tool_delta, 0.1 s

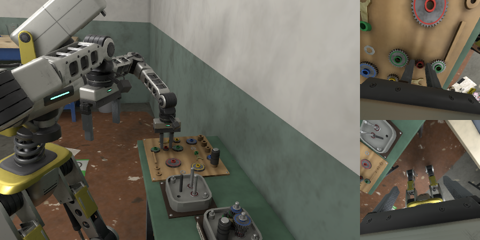R -189 333 690, 0 100 0, -37 0 -93, 110. L -28 600 1083, 0 100 0, -97 0 -23, 28. Base. Camera 621, 2 40 92, 100 -5 0

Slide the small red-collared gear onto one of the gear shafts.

L500500500500500500472
